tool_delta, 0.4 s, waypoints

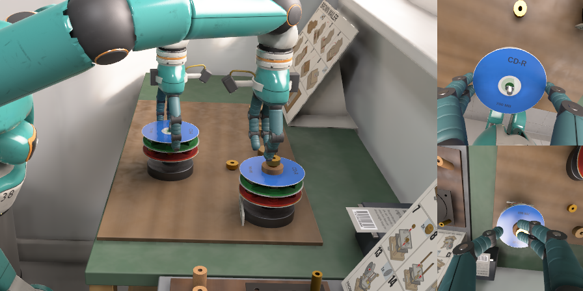R 102 402 857, 0 100 0, -22 0 98, 23, tips 0 -20 146, 12 20 146, -12 19 146. L -79 462 1046, 0 100 -1, 24 -1 -97, 115, tips 0 66 146, 12 -66 147, -12 -66 147. Base. Camera 567, 2 43 90, 100 -5 0

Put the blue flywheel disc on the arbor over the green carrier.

R500500500500500500501t500500500i500500501m500500500 L500500495500500500508t500505500i500496500m500497500 B500500500
